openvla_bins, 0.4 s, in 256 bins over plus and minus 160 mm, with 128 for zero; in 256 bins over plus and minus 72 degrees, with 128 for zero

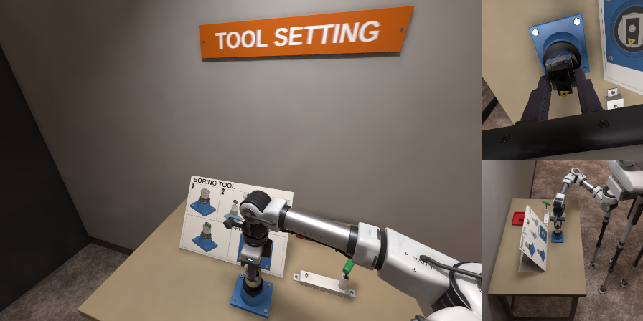R 38 317 536, 1 91 41, 31 -39 87, 32. Base. Camera 640, 0 -91 -41

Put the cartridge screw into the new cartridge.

135 111 123 128 127 128 50 128 128 128
